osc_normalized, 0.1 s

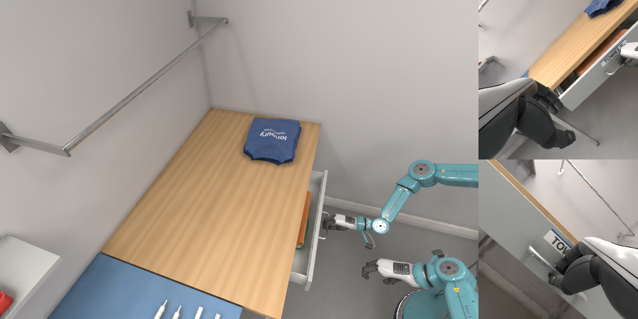R 683 -141 679, 64 0 -77, 77 0 64, 0, tips 16 44 123, 22 50 124, 7 46 123. L 525 117 859, 14 -1 -99, -99 5 -14, 44, tips 15 -17 124, 21 -76 125, 4 -76 125. Base. Camera 794 550 1730, 28 -66 -69, -94 -34 -6

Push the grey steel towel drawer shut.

[0.045, 0.005, 0.000, 0.000, 0.000, 0.000, 1.00, 0.000, 0.000, 0.000, 0.000, 0.000, 0.000, 0.000, 0.000, 0.000, 0.000, 0.000, 0.000, 0.000, 0.000, 0.000, 0.07, 0.000, 0.000, 0.000, 0.000, 0.000, 0.000, 0.000, 0.000, 0.000, 0.000, 0.000, 0.000]
